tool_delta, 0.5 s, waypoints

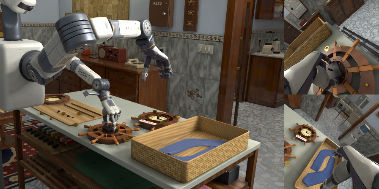R 56 246 1250, 0 100 0, 71 0 70, 96, tips 15 -12 123, 21 106 124, 4 106 125, -13 107 122, -28 104 102. L -147 554 1471, -2 100 1, -66 -1 75, 30, tips 14 -18 124, 16 -82 126, 7 -45 62, -10 -43 56, -22 -42 51. Base. Camera 599, 1 25 97, 100 -3 0

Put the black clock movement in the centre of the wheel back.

R500500500 L499500509499500500485t502485497i500514498m500500500r500500500l500500500
